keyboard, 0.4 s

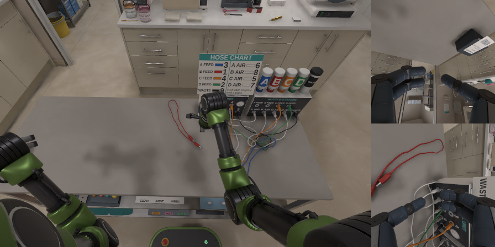R 77 684 531, -9 72 69, 6 -69 73, 26, tips 0 -22 130, 12 21 131, -12 21 131. L -582 556 305, -33 72 61, -91 -6 -41, 27, tips 0 22 129, 12 -21 131, -12 -22 131. Base. Head 0 54. Camera 1665, 0 81 58, 100 0 0

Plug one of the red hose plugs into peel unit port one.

R> a15 f4 s13 k12 e21 j14 x1
